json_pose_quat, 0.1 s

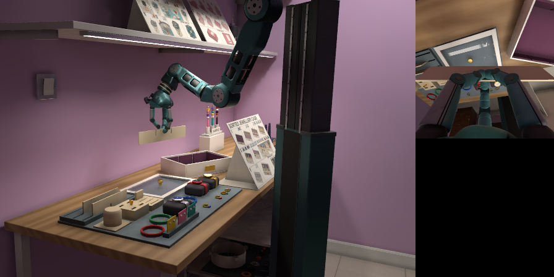R 338 -344 232, -2 5 -100, -100 3 3, 0, tips 0 -6 152, 6 3 151, -10 6 152. Base. Camera 783 1263 489, -37 -91 -17, -93 37 2
{"arm": {"position": [0.338, -0.344, 0.232], "rotation": [0.009, -0.698, 0.716, 0.026], "gripper": 0.000, "thumb": [0.000, -0.006, 0.152], "index": [0.006, 0.003, 0.151], "middle": [-0.010, 0.006, 0.152]}, "base": [0.000, 0.000, 0.000]}

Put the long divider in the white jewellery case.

{"arm": {"position": [0.294, -0.378, 0.232], "rotation": [0.009, -0.682, 0.731, 0.026], "gripper": 0.007, "thumb": [0.000, 0.009, 0.143], "index": [-0.012, -0.007, 0.138], "middle": [0.011, -0.006, 0.138]}}
